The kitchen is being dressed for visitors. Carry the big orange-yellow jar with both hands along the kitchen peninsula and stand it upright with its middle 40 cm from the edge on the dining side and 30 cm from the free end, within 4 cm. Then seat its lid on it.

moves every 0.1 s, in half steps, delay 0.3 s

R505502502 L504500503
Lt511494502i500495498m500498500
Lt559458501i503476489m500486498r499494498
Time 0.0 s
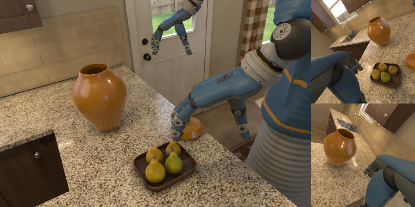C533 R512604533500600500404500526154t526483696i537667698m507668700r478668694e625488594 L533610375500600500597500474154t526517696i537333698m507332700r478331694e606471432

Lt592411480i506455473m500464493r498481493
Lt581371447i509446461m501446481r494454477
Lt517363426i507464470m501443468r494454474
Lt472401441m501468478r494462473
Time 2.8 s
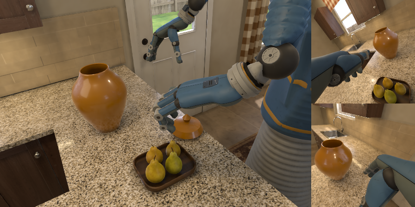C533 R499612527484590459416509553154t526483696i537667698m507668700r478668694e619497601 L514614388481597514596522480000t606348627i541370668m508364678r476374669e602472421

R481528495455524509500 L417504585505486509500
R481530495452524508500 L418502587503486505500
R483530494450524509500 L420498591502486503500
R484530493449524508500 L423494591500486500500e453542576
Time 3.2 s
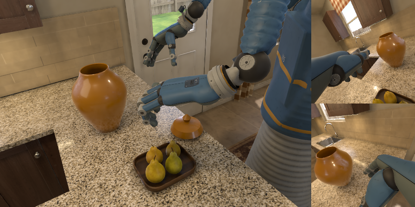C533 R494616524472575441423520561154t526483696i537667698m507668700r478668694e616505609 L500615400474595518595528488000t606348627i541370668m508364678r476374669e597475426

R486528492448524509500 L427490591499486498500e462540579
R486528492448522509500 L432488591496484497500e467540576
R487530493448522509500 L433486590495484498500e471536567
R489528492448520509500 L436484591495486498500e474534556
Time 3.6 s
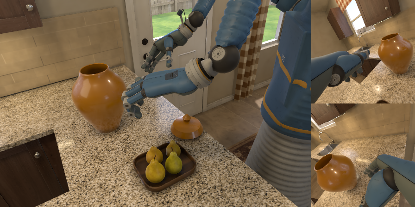C533 R489619521458553426432536564154t526483696i537667698m507668700r478668694e612524622 L484615416475595516597526498000t606348627i541370668m508364678r476374669e595478441

R489528492445520508500 L436480591494486497500e472532543
R489526492445520508500 L437480592493486495500
R490526494445522508500 L436476598493486495500
R492526493445520508500 L434474603493486495500
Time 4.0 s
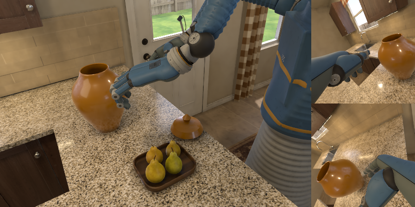C533 R486622519448528420437551559154t526483696i537667698m507668700r478668694e610549633 L473613429478597511597522506000t606348627i541370668m508364678r476374669e596480453

R493526492445520508500 L434470608491486496500
R492524490445518508500 L433466613491486496500
R494522490445518508500 L432464620492486498500
R495522491444518506500 L431464623494488497500
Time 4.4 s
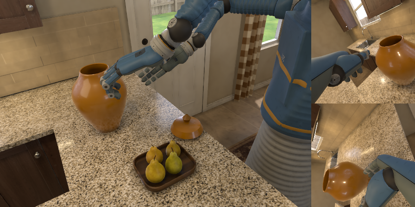C533 R483624518439505421441564550154t526483696i537667698m507668700r478668694e611576637 L463610443482598505598517513000t606348627i541370668m508364678r476374669e596480453

R497520490444518506500 L433466627495488498500e408570483
R497520490446518505500 L436470627495490498500
R499518489446516505500 L442476626496492500500
R499516489445516503500 L446482622497494504500
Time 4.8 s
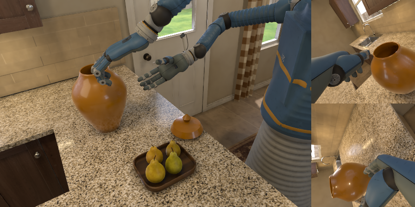C533 R481626516431477432444577531154t526483696i537667698m507668700r478668694e615601635 L450604465487599497597513522000t606348627i541370668m508364678r476374669e590484450

R501516490445514503500e522640412 L454490615500496504500
R502514487445512503500e523632405 L461496607501496506500
R503514489446512502500e523622402 L468500594502498508500
R502512492450510500500e521606401 L472504582
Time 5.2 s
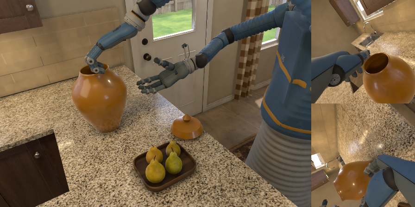C533 R480627515426457448444582511154t526483696i537667698m507668700r478668694e620624627 L440601484489599494595513527000t606348627i541370668m508364678r476374669e581494457

R505510493454508500500e517588408 L479506569502500508500
R503506494461506499500e512568415 L484508557502500508500
R504504495469506499500 L489506545
R504502495477504499500 L491506537
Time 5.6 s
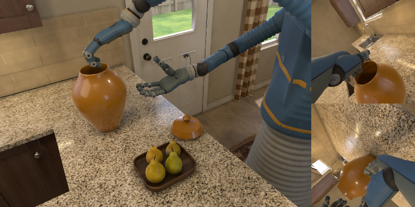C533 R479627515424445464444582492154t526483696i537667698m507668700r478668694e627643615 L435602496487599494595514529000t606348627i541370668m508364678r476374669e577504465

L497504527503502505500
L501504518
hold
hold
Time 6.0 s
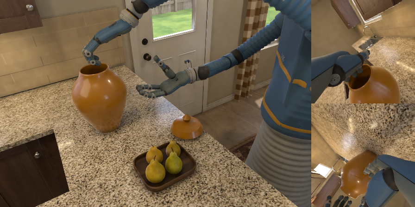C533 R479628514423441474444581481154t526483696i537667698m507668700r478668694e631651608 L433603502485599494594516529000t606348627i541370668m508364678r476374669e575508469

hold
hold
hold
R504502503
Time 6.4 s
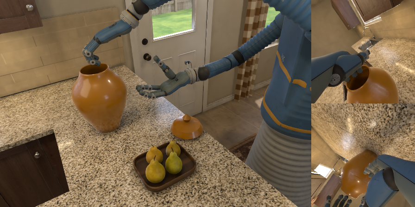C533 R479628514423441475444581481154t526483696i537667698m507668700r478668694e631651607 L432603503483598495594517529000t606348627i541370668m508364678r476374669e575508469

R505502502
hold
R505500502
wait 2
R498500501 L508518507
R490500499 L509536509
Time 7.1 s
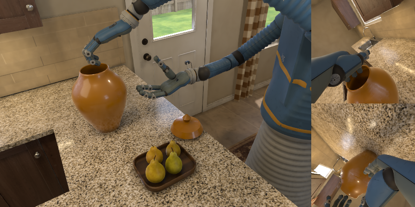C533 R480628514423441475444581481154t526483696i537667698m507668700r478668694e631651607 L432603502483598495594517529000t606348627i541370668m508364678r476374669e575508469

R479500496 L515558510
R472500495 L518568511
R468500492 L526572510
R470500492499500498500 L533570514
R475500491 L537558514e470550508
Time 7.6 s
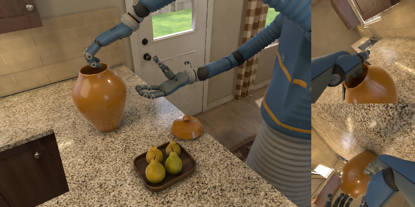C533 R477628514424441475444580481154t526483696i537667698m507668700r478668694e629651605 L433609503483598495594517529000t606348627i541370668m508364678r476374669e575510471

R479500496 L537546514
R485502497 L535536513
R489500497 L529528511
L522520511
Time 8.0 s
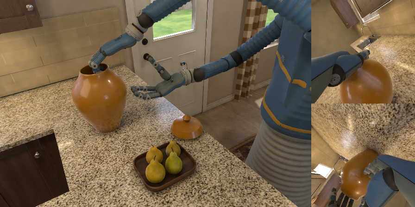C533 R471628512424440475444580481154t526483696i537667698m507668700r478668694e626650602 L438621505483598495594518529000t606348627i541370668m508364678r476374669e577512476

hold
hold
hold
hold
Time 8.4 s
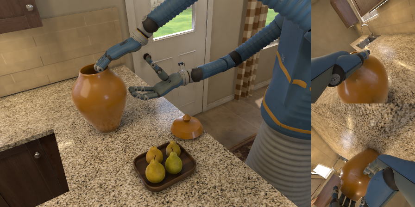C533 R469628512423441475444581480154t526483696i537667698m507668700r478668694e624649601 L441625505483598495594518529000t606348627i541370668m508364678r476374669e579512479

hold
L507500508
L509500509
L510500510
hold
Li500501499
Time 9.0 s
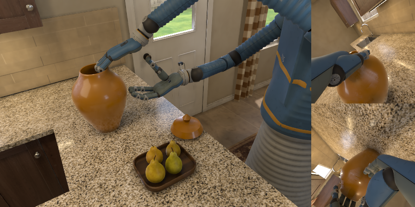C533 R469628512423441475444581481154t526483696i537667698m507668700r478668694e624649602 L441625506483598495594518529000t606348627i541370668m508364678r476374669e579512479

hold
hold
R495500498 L511500508i500501500
R486498496 L516496507
R485494494 L517490509
